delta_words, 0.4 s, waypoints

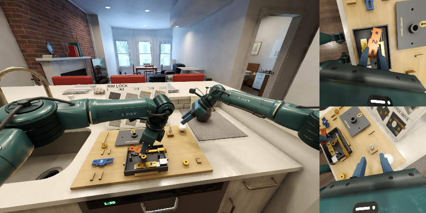R 127 312 518, -63 76 17, 27 0 96, 39. L -61 347 353, -34 94 8, 23 0 97, 23. Base. Camera 1359, 0 41 91, 100 0 0

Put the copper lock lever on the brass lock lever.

R right 0 L right 28 down 6 near 17 ccw 16 tipleft 1 close 23
